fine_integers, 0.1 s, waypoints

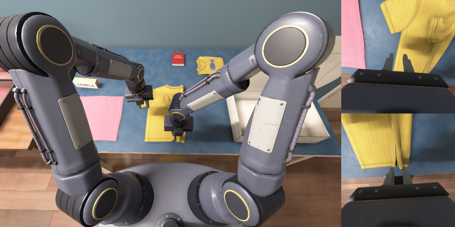R 313 -29 77, 0 2 -100, -1 -100 -2, 22. L 444 126 97, 0 -4 -100, 9 -99 4, 26. Base. Head 0 60. Camera 39 0 736, 49 0 -87, 0 -100 0
31338,-2906,7729,-31233,217,15,2228,44397,12600,9721,30964,1456,-42,2609,0,0,0,-6,10512

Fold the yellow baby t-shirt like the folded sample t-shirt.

31196,-3905,5911,-31384,236,-8,2228,39379,13255,9005,30904,509,-84,2609,-29,3,-1,-98,10492
